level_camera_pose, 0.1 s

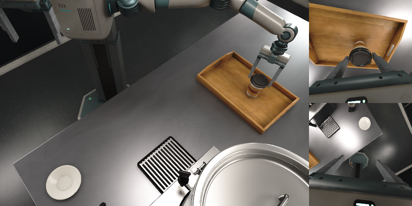R -360 501 576, 0 100 0, -100 0 6, 128. L 544 940 776, -16 96 -22, 82 0 -58, 94. Camera 1976, 0 83 56, 100 -1 0
R410625394500600500400500506128 L636735444484596478582500442094

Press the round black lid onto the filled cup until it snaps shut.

L636735444484596477582500442089
